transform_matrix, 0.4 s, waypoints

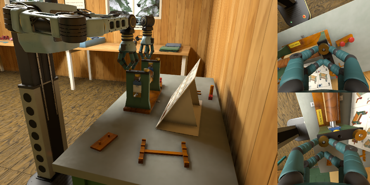R 448 32 246, 1 0 -100, 99 -16 1, 21, tips 19 -18 131, 19 19 131, -19 7 127, -19 -4 127. L 468 344 245, 0 0 -100, 35 94 0, 20, tips 19 18 131, 19 -18 131, -19 -7 127, -19 5 127. Base. Camera 778 -890 481, -26 90 -36, 96 28 1
right matrix: 0.165 0.986 0.006 0.448 0.986 -0.165 0.004 0.032 0.005 0.006 -1.000 0.246; gripper: 0.021; thumb: 0.019 -0.018 0.131; index: 0.019 0.019 0.131; middle: -0.019 0.007 0.127; ring: -0.019 -0.004 0.127
left matrix: -0.938 0.346 -0.004 0.468 0.346 0.938 0.000 0.344 0.004 -0.001 -1.000 0.245; gripper: 0.020; thumb: 0.019 0.018 0.131; index: 0.019 -0.018 0.131; middle: -0.019 -0.007 0.127; ring: -0.019 0.005 0.127
base: 0.000 0.000 0.000

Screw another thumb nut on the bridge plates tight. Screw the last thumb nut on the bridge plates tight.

right matrix: 0.956 0.292 0.002 0.433 0.292 -0.956 0.000 0.045 0.002 0.001 -1.000 0.246; gripper: 0.006; thumb: 0.019 -0.001 0.124; index: 0.019 -0.008 0.119; middle: -0.019 -0.006 0.120; ring: -0.019 0.008 0.120
left matrix: -0.108 0.994 -0.002 0.452 0.994 0.108 0.002 0.332 0.002 -0.002 -1.000 0.245; gripper: 0.005; thumb: 0.019 0.001 0.124; index: 0.019 0.006 0.120; middle: -0.019 0.005 0.121; ring: -0.019 -0.007 0.121
